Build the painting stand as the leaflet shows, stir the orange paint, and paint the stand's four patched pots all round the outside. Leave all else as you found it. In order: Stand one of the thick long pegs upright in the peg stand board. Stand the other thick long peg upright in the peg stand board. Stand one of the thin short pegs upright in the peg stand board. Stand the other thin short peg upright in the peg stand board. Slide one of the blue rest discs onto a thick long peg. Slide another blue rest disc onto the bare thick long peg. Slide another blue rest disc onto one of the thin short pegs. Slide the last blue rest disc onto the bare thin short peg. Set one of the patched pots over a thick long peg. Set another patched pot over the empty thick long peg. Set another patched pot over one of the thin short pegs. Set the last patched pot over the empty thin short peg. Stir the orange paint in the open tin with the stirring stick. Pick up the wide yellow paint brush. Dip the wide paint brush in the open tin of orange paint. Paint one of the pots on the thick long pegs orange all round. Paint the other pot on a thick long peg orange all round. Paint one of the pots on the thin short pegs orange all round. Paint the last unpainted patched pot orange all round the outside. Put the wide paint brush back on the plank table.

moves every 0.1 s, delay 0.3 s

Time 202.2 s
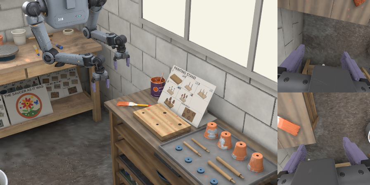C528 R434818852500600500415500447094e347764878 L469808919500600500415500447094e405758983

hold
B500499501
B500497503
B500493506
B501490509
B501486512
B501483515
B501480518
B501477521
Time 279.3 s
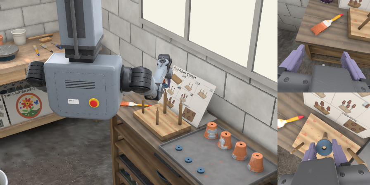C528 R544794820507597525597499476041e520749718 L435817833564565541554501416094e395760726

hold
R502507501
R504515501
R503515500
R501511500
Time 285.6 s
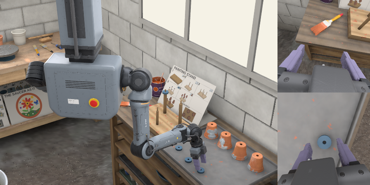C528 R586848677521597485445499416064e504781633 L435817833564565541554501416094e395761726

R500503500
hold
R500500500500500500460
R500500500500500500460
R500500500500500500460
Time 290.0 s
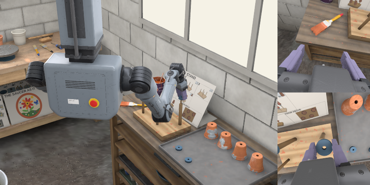C528 R568795782521597513554499416040e530768692 L435817833564565541554501416094e395761726

hold
hold
R499507500500500499500
R499514499501500499500
R499515499
R499512500
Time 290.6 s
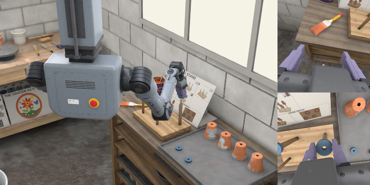C528 R568794784521597514556500417040e530767694 L435817833564565541554501416094e395761726

R500511501
R500513500
R500515499
R500515500
R501509500
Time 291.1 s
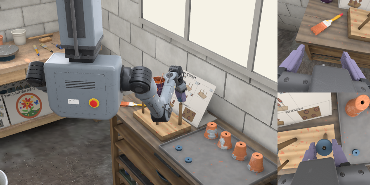C528 R568802784522597514556500417040e529769692 L435817833564565541554501416094e395761726

R500503500
hold
hold
R500501499500500500519
hold
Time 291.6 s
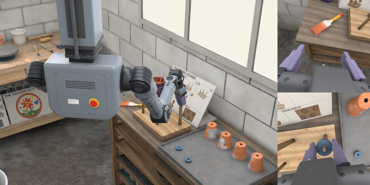C528 R568807784522597514556500417040e528769692 L435817833564565541554501416094e395761726

hold
hold
hold
hold
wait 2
R500495500
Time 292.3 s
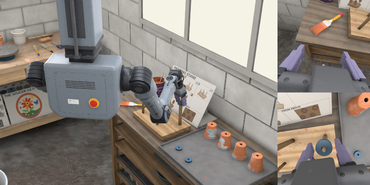C528 R568807784522597514556500417060e528769691 L435817833564565541554501416094e395761726

R500485500
R500475497500501500504
R501470491501503499500
R502481479502506499500
R502503466501508500500
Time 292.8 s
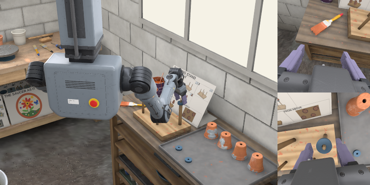C528 R568803784522597515556500417059e528769692 L435817833564565541554501416094e395761726

R503520458501508501500
R503526456500508501500
R503527457500507501500
R503526459500507500500
R502527459499507500500
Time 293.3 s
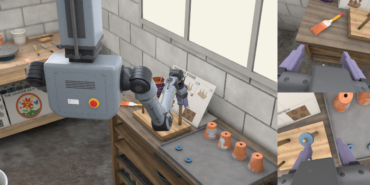C528 R569802768524596514545502411063e530774680 L435817833564565541553501415094e395761726

R502528458499507501500
R502528458499506501500
R502527458499506500500
R502527459500507500500
R502527459500507500500
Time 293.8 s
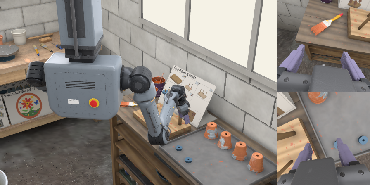C528 R569817744524596510533502405063e525780658 L435817833564565541553501415094e395761726

R501526458499506500500
R501526457499506500500
R501525458499507500500
R501523459499507500500
R501519464499506499500
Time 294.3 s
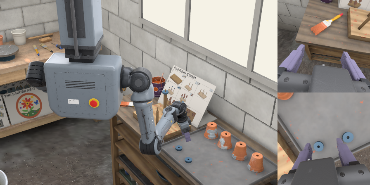C528 R570831721525597507521501402063e514782640 L435817833564565541553501416094e395761726

R500514472500505499500
R500508483500503499500
hold
hold
hold
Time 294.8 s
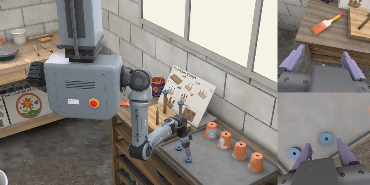C528 R570842701526596503510501400063e502780630 L435817833564565541553501416094e395761726

hold
R503508500500501501500e500500503
R506516500e498502508
R506519500e497503511
R504520500
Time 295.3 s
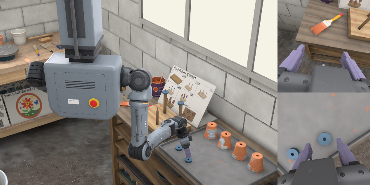C528 R570843701526596503509500400063e501780629 L435817833564565541554501416094e395761726

R503519500
R501517500
R500510500
hold
R500499500500500500500
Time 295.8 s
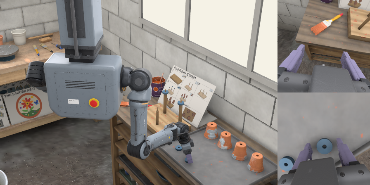C528 R573853701526597502508500400063e500781633 L435817833564565541554501416094e395760726

R500499500499500500460
R500500500500500500460
R500500500500500500460
hold
R501500500500500500460
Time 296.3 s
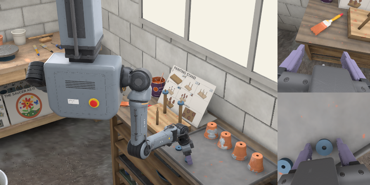C528 R573855701526597502509500400063e500781634 L435817833564565541554501416094e395760726

R500500500500500500460
R499500500500500500490
R500500500500500500490
R500500500500500500490
hold
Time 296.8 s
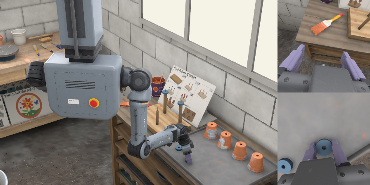C528 R573855701526597502509500400041e500781634 L435817833564565541554501416094e395760726

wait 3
R500489500
R499477503500499500500
R494469514500494500500
R487466525500489500500
R483467534500486499500
R481469538501485499500
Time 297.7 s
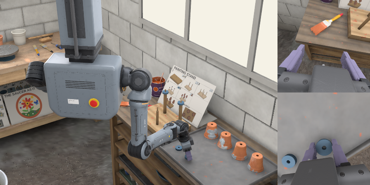C528 R572848702526597503510500401040e501781633 L435817833564565541554501416094e395760726

R480470540501485500500
R478471541500484500500
R478473542500484500500
R478475542501484500500
R476476543501484500500
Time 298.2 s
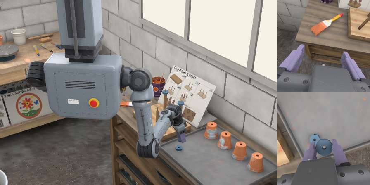C528 R562830722525596510537500407040e511781633 L435817833564565541554501416094e395760726

R476478544500485500500
R476480545500485500500
R476482545501484500500
R475484544501484500500
R474485545500485500500
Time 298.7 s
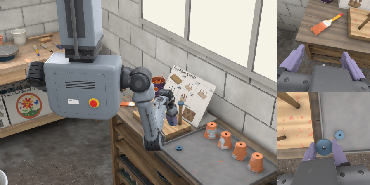C528 R550817746522596518563500422040e518782648 L435817833564565541554501416094e395761726

R474486546500485500500
R474488546500485501500
R474490546500485501500
R473491546500485500500
R473493546500485500500
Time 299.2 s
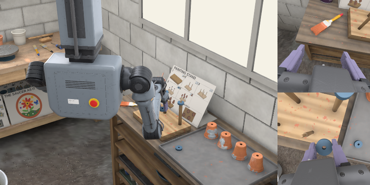C528 R536808772516596524583500445040e517780670 L435817833564564541554501416094e395761726

R473496546500485500500
R472498546500485500500
R473500546500485501500
R474502544500486501500
R476503540500487500500
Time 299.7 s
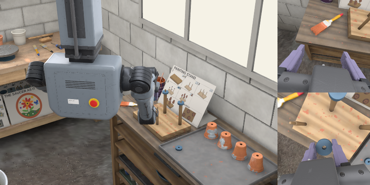C528 R521805798508596526596500471040e511772693 L435817833564565541554501416094e395761726

R481504531499490500500
R486504522499493500500
R493502511500496500500
hold
hold
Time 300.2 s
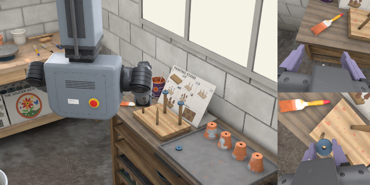C528 R509806820501597525600500495040e506757714 L435817833564565541554501416094e395761726

hold
R500508500
R499516500
R499516500501500500500
R500512500
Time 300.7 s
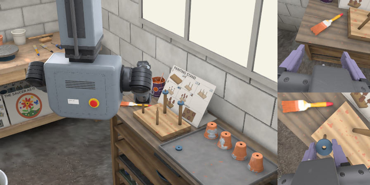C528 R508807821501597526600500497040e506754717 L435817833564565541554501416094e395760726

R500512499
R500513500
R500515500
R500515500
R500509500
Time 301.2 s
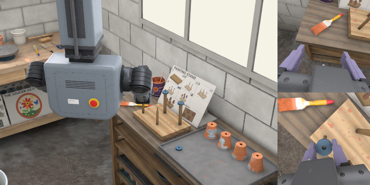C528 R507815821501597526600500497040e506754716 L435817833564565541554501416094e395760726

hold
hold
R500502499500500500519
hold
hold
hold
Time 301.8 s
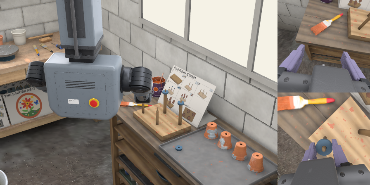C528 R507819821501596526600500497040e506753717 L435817833564565541554501416094e395760726

hold
hold
R500497500
R500488500
R501478498500501500504
